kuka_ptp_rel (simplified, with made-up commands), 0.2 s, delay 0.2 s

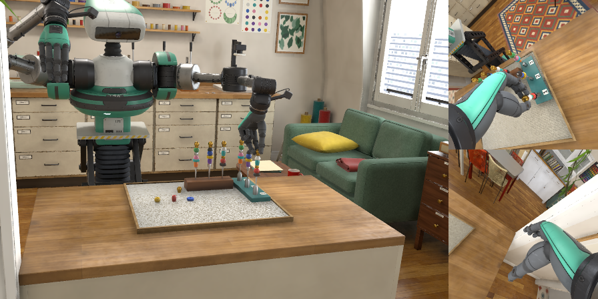R joints 110 41 -69 87 -107 95 -137, 575 -175 424, 0 0 -100, 100 0 0, 96, tips 15 -12 123, 21 106 124, 4 106 125, -13 107 122, -28 104 102. L joints 99 53 -91 61 96 -109 -161, 542 432 183, 34 6 -94, 93 16 34, 12, tips 16 -34 125, 24 -61 125, 6 -61 125, -10 -42 56, -22 -41 51. Torso joints 291. Base. Camera 1923 -144 563, -92 30 -25, 30 95 5

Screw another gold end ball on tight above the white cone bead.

L: PTP_REL {A1 -1.12, A2 -0.04, A3 1.94, A4 -2.04, A5 3.05, A6 2.24, A7 17.49}
L: GRIP(24.2)
L: SET_thumb({thumb_x 0.0, thumb_y 4.8, thumb_z 0.0})
L: SET_index({index_x 0.0, index_y -3.8, index_z 0.1})
L: SET_middle({middle_x 0.0, middle_y -3.1, middle_z 0.0})
L: SET_ring({ring_x 0.1, ring_y 2.2, ring_z 2.3})
L: SET_little({little_x -0.3, little_y 1.0, little_z 2.5})
